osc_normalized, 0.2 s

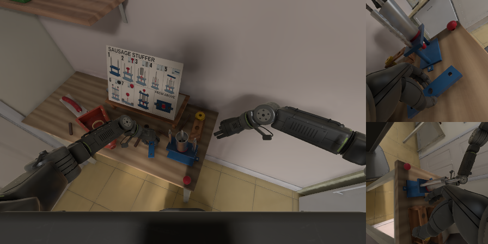R 451 -182 193, 37 2 -93, -31 95 -10, 60, tips 13 3 104, 20 75 106, 5 76 105, -9 34 55, -18 33 50. L 473 162 36, 0 0 -100, -6 100 0, 24, tips 13 -20 104, 20 -57 105, 5 -57 105, -8 -35 48, -18 -34 43. Base. Head 0 57. Camera 124 0 790, 54 0 -84, 0 -100 0

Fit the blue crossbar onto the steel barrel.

[0.000, 0.000, 0.000, 0.000, 0.000, 0.000, -0.49, 0.000, 0.000, 0.000, 0.000, 0.000, 0.000, 0.000, 0.000, 0.000, 0.000, 0.000, 0.000, 0.000, 0.000, 0.000, 0.002, 0.005, 0.029, 0.001, 0.002, 0.028, 0.76, 0.000, 0.000, 0.000, 0.000, 0.000, 0.000, 0.000, 0.000, 0.000, 0.000, 0.000, 0.000, -0.002, -0.006, -0.004, 0.000, 0.000, 0.000, 0.000, 0.000]
